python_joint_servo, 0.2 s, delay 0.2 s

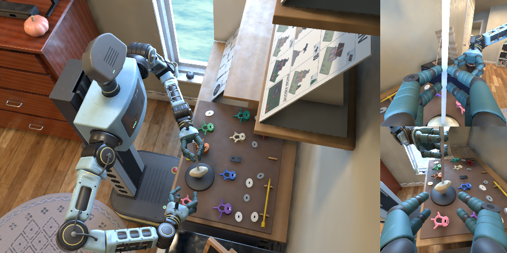R joints 32 93 -59 115 151 -52 -11, 363 -232 938, 8 86 -50, 100 -9 0, 52, tips 19 -34 131, 19 34 131, -19 34 131, -19 -34 131. L joints 2 32 -50 129 22 -13 90, 373 -80 990, 51 -86 1, -86 -51 0, 5, tips 19 12 130, 19 -9 131, -19 -9 131, -19 12 130. Torso joints 700. Base. Camera 589 -631 2257, -19 47 -87, 97 24 -8
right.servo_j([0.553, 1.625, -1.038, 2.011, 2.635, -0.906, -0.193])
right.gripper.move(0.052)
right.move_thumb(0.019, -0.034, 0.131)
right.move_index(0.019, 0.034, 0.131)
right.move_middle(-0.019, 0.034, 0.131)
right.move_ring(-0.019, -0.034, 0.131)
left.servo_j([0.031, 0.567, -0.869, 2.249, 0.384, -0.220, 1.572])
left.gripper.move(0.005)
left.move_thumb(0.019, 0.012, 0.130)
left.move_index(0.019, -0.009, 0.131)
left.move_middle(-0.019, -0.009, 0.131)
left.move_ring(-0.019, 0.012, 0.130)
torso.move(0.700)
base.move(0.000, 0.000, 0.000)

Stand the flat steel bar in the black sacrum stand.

right.gripper.move(0.054)
right.move_thumb(0.019, -0.035, 0.131)
right.move_index(0.019, 0.035, 0.131)
right.move_middle(-0.019, 0.035, 0.131)
right.move_ring(-0.019, -0.035, 0.131)
left.gripper.move(0.031)
left.move_thumb(0.019, 0.024, 0.130)
left.move_index(0.019, -0.024, 0.131)
left.move_middle(-0.019, -0.024, 0.131)
left.move_ring(-0.019, 0.023, 0.131)
